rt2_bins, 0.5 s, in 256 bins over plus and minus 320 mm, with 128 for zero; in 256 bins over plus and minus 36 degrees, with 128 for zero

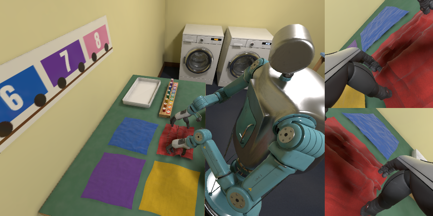R 462 -87 31, -3 0 -100, 100 0 -3, 88, tips 15 -4 125, 21 98 125, 4 98 125. L 453 106 17, 3 0 -100, -100 0 -3, 54, tips 14 -13 127, 20 -76 127, 4 -89 126. Base. Camera 435 641 818, 15 -74 -66, -98 -20 1

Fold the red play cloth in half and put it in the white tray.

0 128 128 128 128 128 128 22 128 128 128 128 128 128 128 128 128 130 128 129 128 128 128 74 128 141 127 128 123 128 128 128 128 128 128 128
